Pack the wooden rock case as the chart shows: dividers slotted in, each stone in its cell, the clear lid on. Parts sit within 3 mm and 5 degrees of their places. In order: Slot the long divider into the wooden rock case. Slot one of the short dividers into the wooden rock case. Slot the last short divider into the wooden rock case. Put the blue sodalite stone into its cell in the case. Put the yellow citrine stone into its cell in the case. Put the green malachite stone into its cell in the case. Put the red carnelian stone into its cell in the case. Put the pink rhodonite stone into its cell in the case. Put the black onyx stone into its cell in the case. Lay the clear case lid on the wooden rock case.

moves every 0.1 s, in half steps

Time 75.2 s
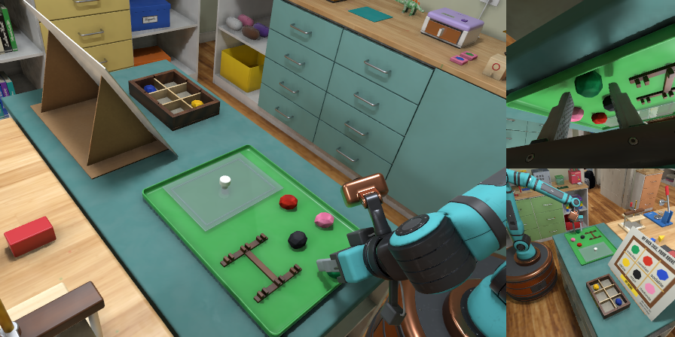C539 R553643369474580554410500456036

R502498501500500500460
R502498501500500500490
R502496501500500500490
R502480501500500500490
R499460504
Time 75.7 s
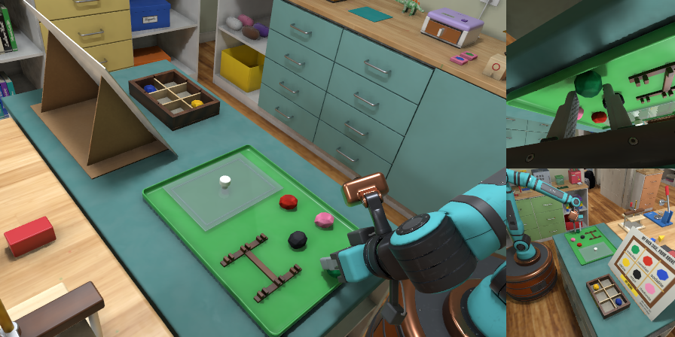C539 R554642369474580554410500456033

R492426514505498504500
R478402531510496507500
R456404560516496509500
R433422589518494511500
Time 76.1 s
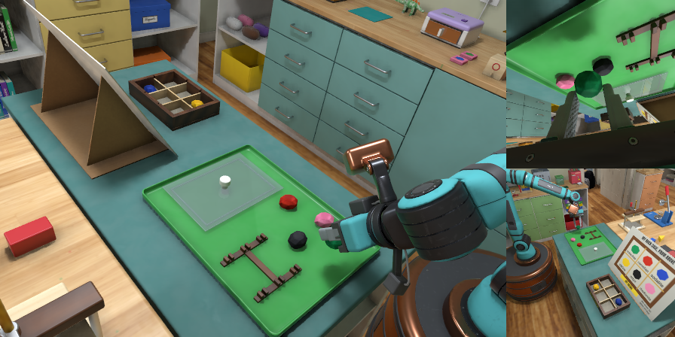C539 R550628374471577557411500454033

R416454611519494512500
R410476622519492512500
R408492623519492512500
R407496625519492512500
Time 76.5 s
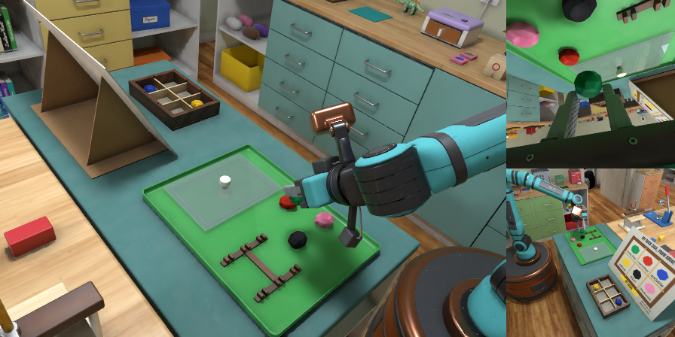C539 R533622397463567564413500450033

R408498623518492511500
R408498623514492510500
R409498621510492507500
R409498621507492506500
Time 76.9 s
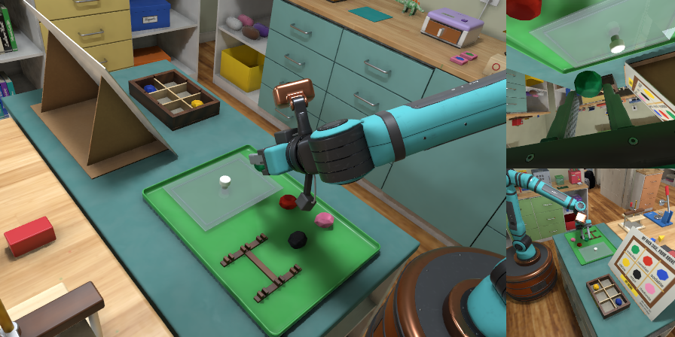C539 R517622418457561567416500446033

R409498619503490503500
R409498619500490500500
R411498620495490496500
R411498620491492495500
